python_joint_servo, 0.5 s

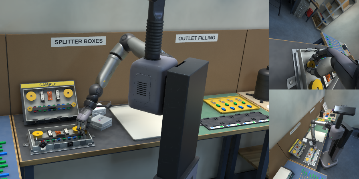R joints 104 31 36 114 109 7 149, 371 -5 49, 0 0 -100, 7 100 0, 17, tips 9 23 104, 20 52 104, 5 53 105, -8 36 47. Torso joints 830. Base. Camera -512 1246 857, 42 -83 -36, -88 -47 6
arm.servo_j([1.823, 0.542, 0.631, 1.994, 1.895, 0.124, 2.603])
arm.gripper.move(0.017)
arm.move_thumb(0.009, 0.023, 0.104)
arm.move_index(0.020, 0.052, 0.104)
arm.move_middle(0.005, 0.053, 0.105)
arm.move_ring(-0.008, 0.036, 0.047)
torso.move(0.830)
base.move(0.000, 0.000, 0.000)

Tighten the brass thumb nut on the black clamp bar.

arm.servo_j([2.015, 0.193, 0.310, 2.072, 2.250, -0.332, 2.714])
arm.gripper.move(0.002)
arm.move_thumb(0.018, 0.047, 0.096)
arm.move_index(0.018, 0.047, 0.103)
arm.move_middle(0.005, 0.043, 0.101)
torso.move(0.834)
